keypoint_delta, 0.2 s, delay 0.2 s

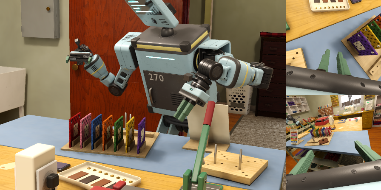R -353 288 2268, 3 17 -99, -100 -1 -3, 110. L 143 381 1459, -53 83 -19, -47 -10 88, 20. Base. Camera 548, 0 20 98, 100 -2 0

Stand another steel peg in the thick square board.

R500500500 L430491579506504489516506495 B500500500
